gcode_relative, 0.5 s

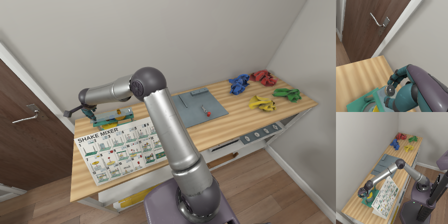R 631 344 223, -1 -2 -100, 87 50 -2, 27, tips 15 26 124, 24 68 125, 6 68 125, -10 40 66, -22 39 59. Base. Camera 15 126 832, 61 -25 -75, -37 -93 0

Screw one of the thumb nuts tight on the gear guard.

G91 G1 X-0.4 Y0.4 Z0.3 A0.5 B-0.2 C6.7 S6.3
M100 (thumb) 0.7 10.9 -3.2
M100 (index) -0.8 -6.1 -1.2
M100 (middle) -0.1 -5.9 -1.7
M100 (ring) 0.0 0.0 -1.9
M100 (little) 0.4 0.0 -1.1
